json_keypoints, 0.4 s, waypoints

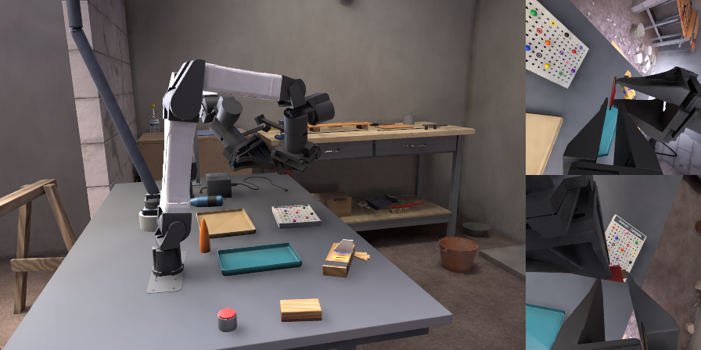R 362 -99 178, 11 48 -87, 72 57 40, 35. L 340 -85 185, 60 -44 -67, 21 -72 67, 16. Camera 176 -1145 404, 12 97 -23, 99 -13 -3
{"right": {"points": [349.3, -155.6, 283.1, 342.3, -114.3, 167.3, 381.7, -82.8, 189.2]}, "left": {"points": [268.1, -31.7, 264.7, 343.9, -97.6, 196.6, 336.2, -71.8, 172.7]}}

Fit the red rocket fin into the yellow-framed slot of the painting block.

{"right": {"points": [349.2, -155.7, 283.0, 343.6, -113.3, 168.0, 380.2, -84.0, 188.3]}, "left": {"points": [275.1, -32.5, 262.0, 349.8, -97.0, 191.8, 342.8, -73.5, 170.4]}}
